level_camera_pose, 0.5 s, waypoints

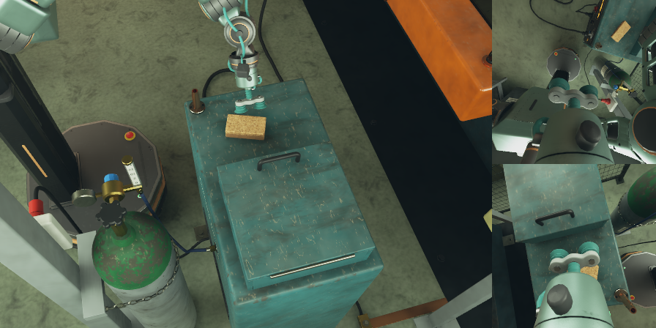R 16 900 691, 13 85 -51, -96 -1 -26, 40. L -243 533 988, 0 100 0, 26 0 -97, 40. Camera 1095, 0 86 51, 100 -1 0
R504725423513585449404499474040 L439633497500600500526500403040

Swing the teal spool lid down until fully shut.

done
